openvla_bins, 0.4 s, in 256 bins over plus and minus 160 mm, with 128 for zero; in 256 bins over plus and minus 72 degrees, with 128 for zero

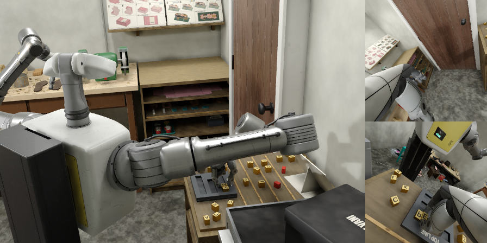R 149 224 1427, 11 91 40, -99 15 -7, 7, tips 16 35 133, 17 67 135, 7 48 68, -11 46 60. L -503 -163 1688, 5 92 39, -64 33 -70, 104, tips 9 10 133, 25 -112 135, 6 -113 135, -11 -113 131. Camera 823, -5 -92 -39

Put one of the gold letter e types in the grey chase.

130 129 128 128 126 133 0 128 128 128 128 128 128 128 128 128 128 128 128 128 128 128 128 128 128 255 128 128 128 128 128 128 128 128 128 128 128 128
